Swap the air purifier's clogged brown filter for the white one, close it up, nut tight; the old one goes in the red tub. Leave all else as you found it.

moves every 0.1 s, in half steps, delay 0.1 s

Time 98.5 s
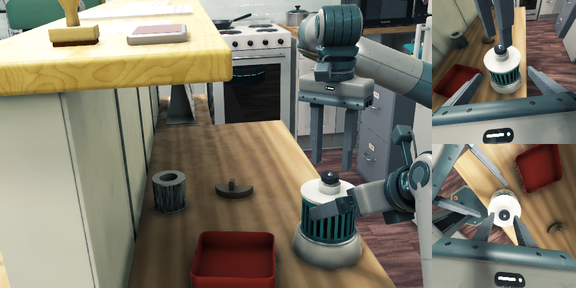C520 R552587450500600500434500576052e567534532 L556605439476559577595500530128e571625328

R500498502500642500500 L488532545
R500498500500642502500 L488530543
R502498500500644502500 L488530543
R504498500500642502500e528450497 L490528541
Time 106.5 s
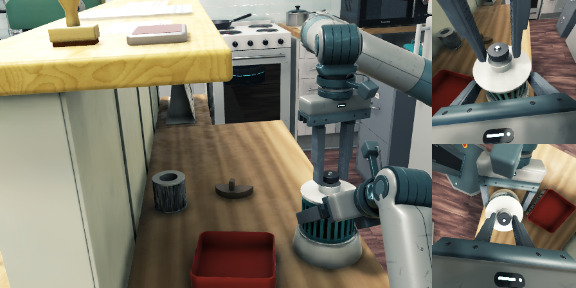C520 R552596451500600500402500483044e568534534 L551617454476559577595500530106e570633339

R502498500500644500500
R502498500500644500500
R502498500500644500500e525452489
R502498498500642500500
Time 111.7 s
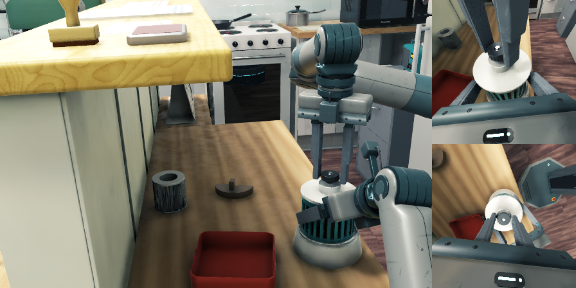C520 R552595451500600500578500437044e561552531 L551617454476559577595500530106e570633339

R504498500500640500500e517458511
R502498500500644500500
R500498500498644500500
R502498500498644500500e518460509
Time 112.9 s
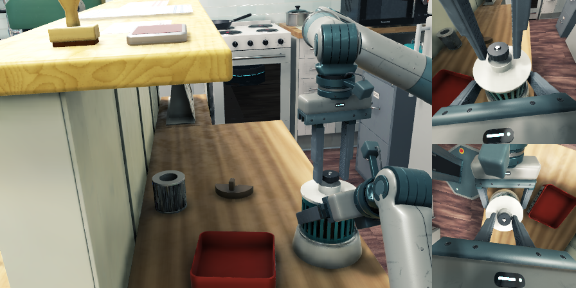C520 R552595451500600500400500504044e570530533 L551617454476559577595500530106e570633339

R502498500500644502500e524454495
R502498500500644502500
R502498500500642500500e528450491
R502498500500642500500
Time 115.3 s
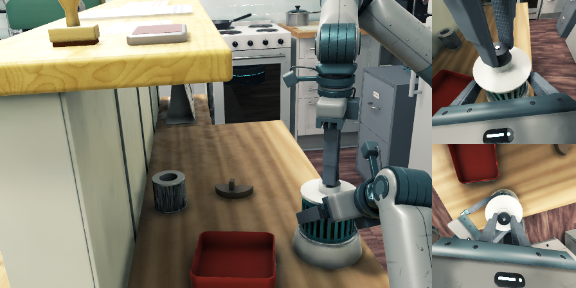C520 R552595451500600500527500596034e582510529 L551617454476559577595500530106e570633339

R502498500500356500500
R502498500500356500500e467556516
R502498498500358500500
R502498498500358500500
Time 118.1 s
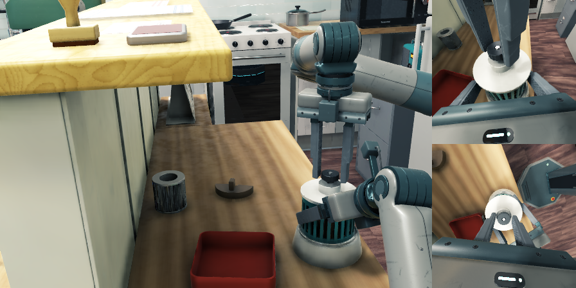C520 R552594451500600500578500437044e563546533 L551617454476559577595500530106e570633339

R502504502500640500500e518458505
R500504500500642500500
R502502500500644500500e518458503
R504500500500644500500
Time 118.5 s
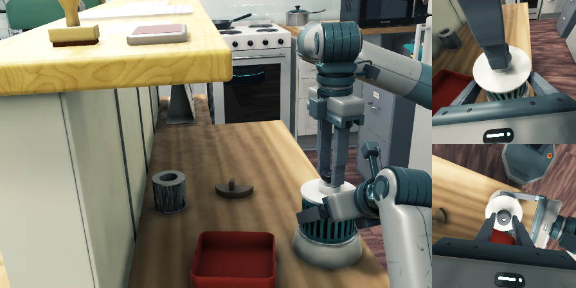C520 R552595451500600500517500402044e565541533 L551617454476559577595500530106e570633339

R502500500500644500500e520456501
R502498500500638500500
R502498500500634500500
R502498500500634500500
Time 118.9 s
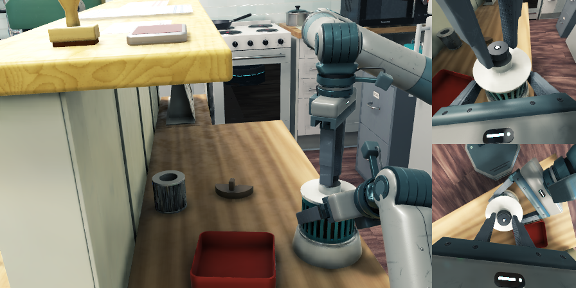C520 R553595451500600500439500421044e569533534 L551617454476559577595500530106e571633339

R502498500500638500500
R502498500500642500500
R502498500500644502500
R502498500500644502500e526456493
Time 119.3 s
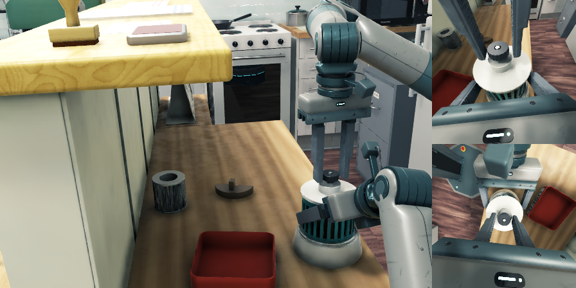C520 R553595451500600500401500489044e572527533 L551617454476559577595500530106e571633339

R502498500500644502500
R502498500498644500500e529450489
R502498500498642500500
R502498500500642500500
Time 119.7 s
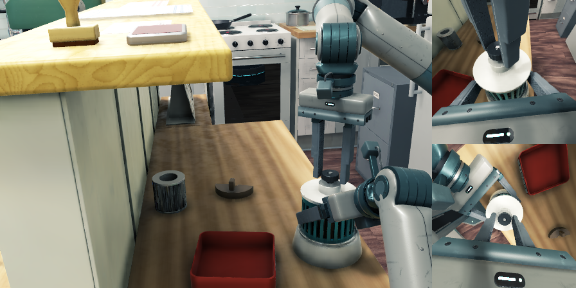C520 R553595451500600500426500567044e576519532 L551617454476559577595500530106e570633339

R502498500500642500500e533448476
R502498500500644500500
R500498500500644502500
R502498502500644502500
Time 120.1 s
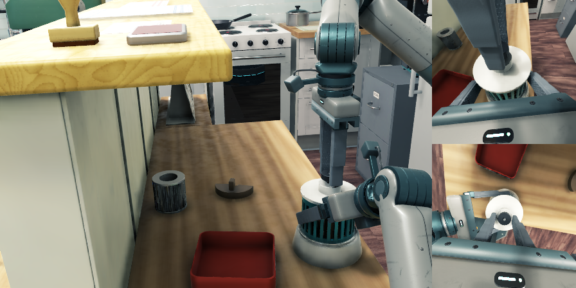C520 R553595451500600500500500600044e582510529 L551617454476559577595500530106e570633339

R502498500502642500500e540442460
R502498500500642500500
R502498500500642500500
R502498500500644500500
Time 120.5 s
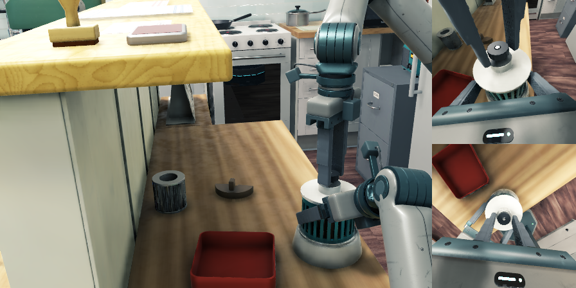C520 R553595451500600500574500567044e589500523 L551617454476559577595500530106e570633339

R502498502500640500500
R500498500500606500500
R500498500500558500484
R502498500500486500500
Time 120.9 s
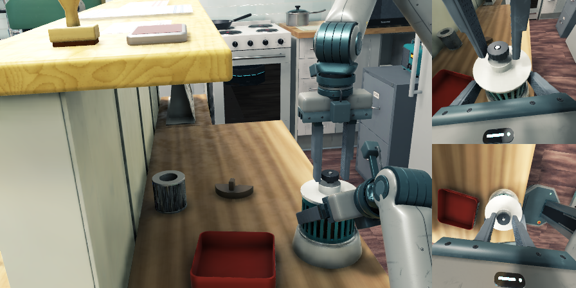C520 R553595451500600500600500500044e597491514 L551617454476559577595500530106e570633339

R504500502500422500500e456546544
R504498502500378500500
R504498502500362500495
R504498502500356500500
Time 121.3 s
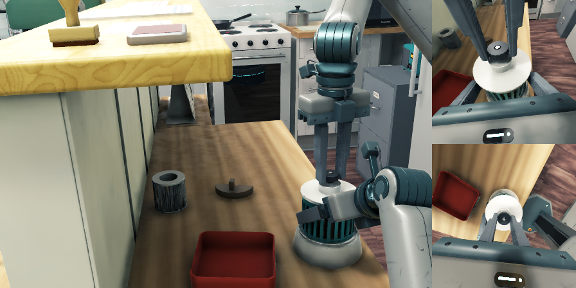C520 R552595451500600500587500550033e591498521 L551617454476559577595500530106e570633339

R502498502500356500500
R502498500500356500500
R502498500500358500500
R502498500500358500500
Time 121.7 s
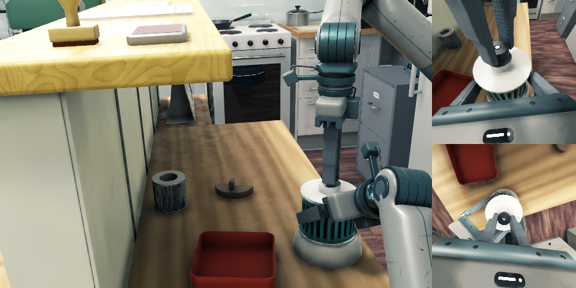C520 R553595451500600500531500595033e585506527 L551617454476559577595500530106e570633339

R502498500500356500500e461558522
R502500500500356500500
R502500500500356500500
R502500498500358500500e467556512
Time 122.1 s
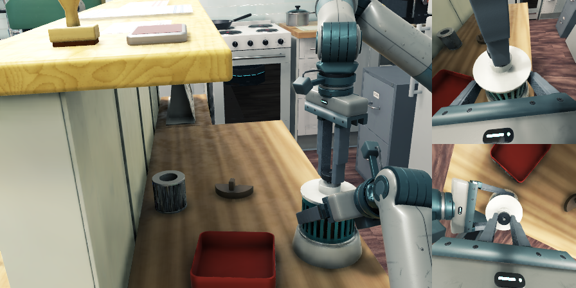C520 R553595451500600500450499587033e578516531 L551617454476559577595500530106e571633339

R502500498500358498500
R502498498500358498500e470552507
R502498498500356498500
R504498498498360500500e478542505
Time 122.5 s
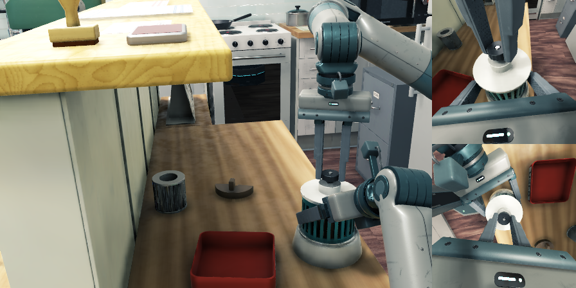C520 R552595451500600501401500511033e572527533 L551617454476559577595500530106e570633339

R504500498498364500500e484532503
R504498498500364500500
R504498498500362498500
R504498498500358498500e476546497
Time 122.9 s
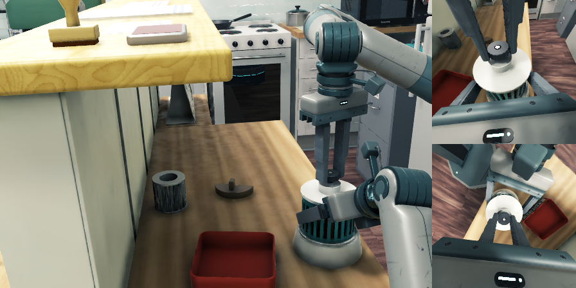C520 R552595451499600500423499436033e569533534 L551617454476559577595500530106e570633339

R504500498500358498500
R506500498500358500500
R506500498500356500500e478546493
R506498498502356500500
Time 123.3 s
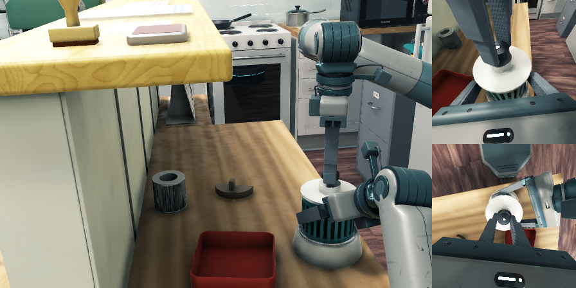C520 R552595451499600500495499400033e565541534 L551617454476559577595500530106e571633339

R506498500502356498500
R506498500502356498500e482542491
R506500500500358498500
R504498500500386500500
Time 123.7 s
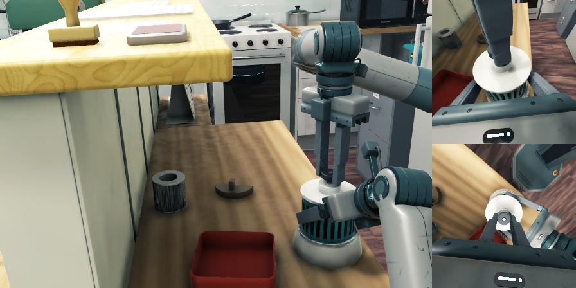C520 R552595451500600500571500430033e562547533 L551617454476559577595500530106e570633339

R504494500500430500500
R504492500
R504492500
hold
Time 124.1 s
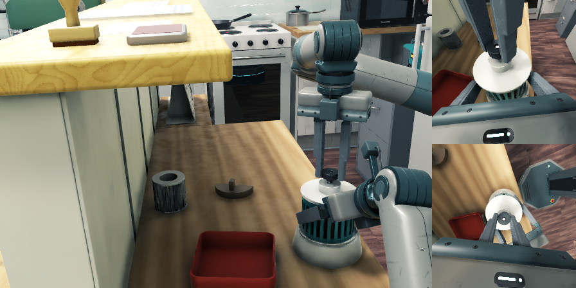C520 R552594451500600500589500455033e561550532 L551617454476559577595500530106e570633339

hold
hold
R504490500500510500500e508476500
R504480500500522500500e516456505
R504470502500532500500e520446505
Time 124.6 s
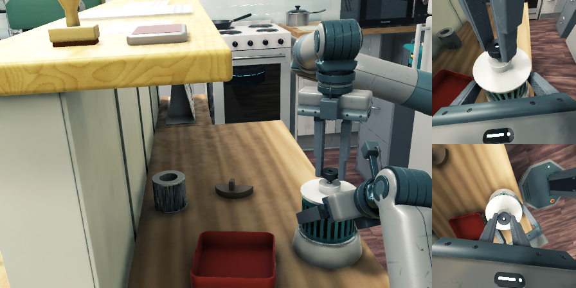C520 R552594451500600500589500454033e562549532 L551617454476559577595500530106e570633339

R502466504500536500500e518456505
R495472516500538500500
R485482531500538500500
R474494549500542500500
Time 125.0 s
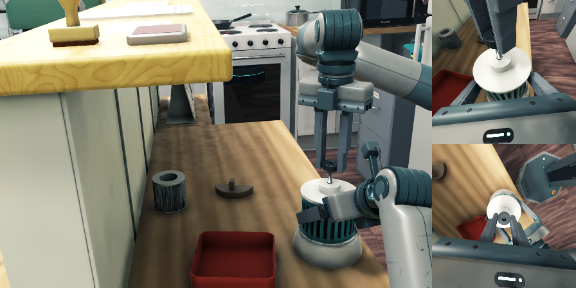C520 R552589451500600500578500438033e565541533 L551617454476559577595500530106e570633339

R467502562500544500500
R461508570500546500500
R461516572500546500500
R463524568500546500500e522516549
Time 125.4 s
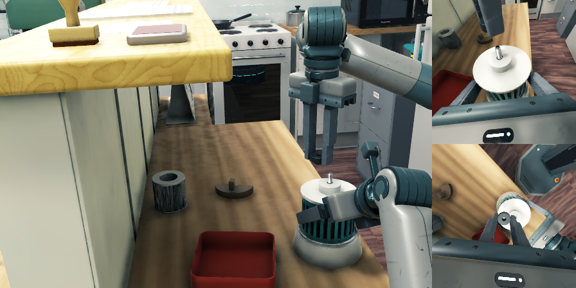C520 R547589461500600500560500420033e568542540 L551617454476559577595500530106e570633339

R467530564502546500500
R467536560502546502500
R469540558500546502500
R470546553500546502500
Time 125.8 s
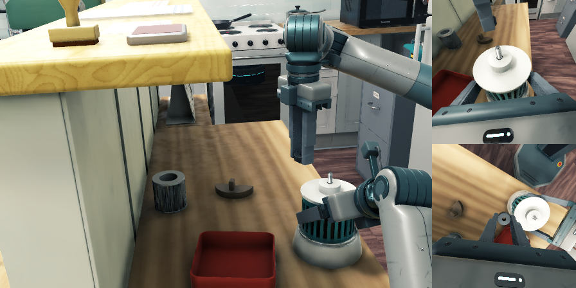C520 R540595473500600500533500406033e573546550 L551617454476559577595500530106e570633339

R474552549500546500500
R480560539500546500500
R482566533500546500500
R487572525500546500500e505532520
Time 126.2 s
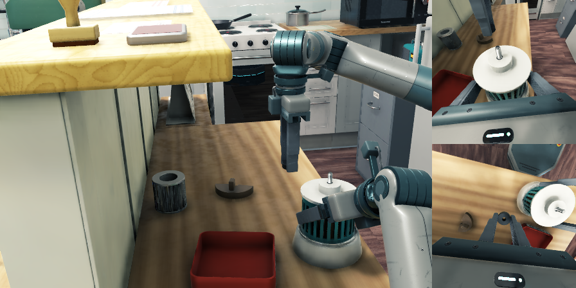C520 R536604481500600500507500400033e575551556 L551617454476559577595500530106e570633339

R491578518500546500500
R497580512500546502500
R498582508500546502500
R498580506500546502500
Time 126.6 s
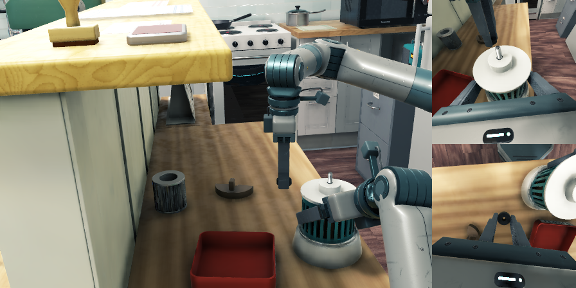C520 R534616484500600500483500402033e575556558 L551617454476559577595500530106e571633339

R500578504500544500500
R500566500500538500500
R502554500500530500500
R502540498500518500500
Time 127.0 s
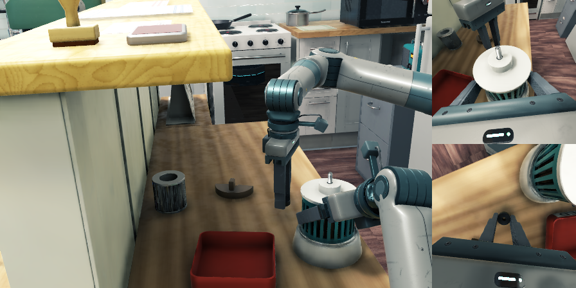C520 R533630485500600500456500410033e575563559 L551617454476559577595500530106e571633339

R502530498500508500523
R502518498
hold
hold
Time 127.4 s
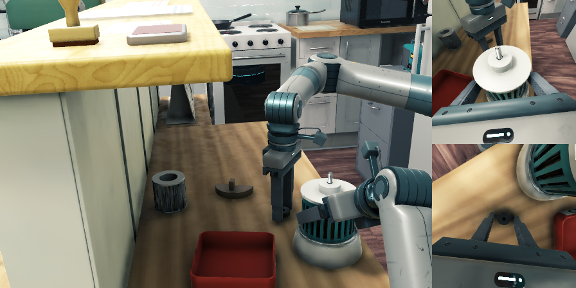C520 R533635485500600500451500413056e575566559 L551617454476559577595500530106e571633339

hold
hold
L502478500
L502450500
L502422500
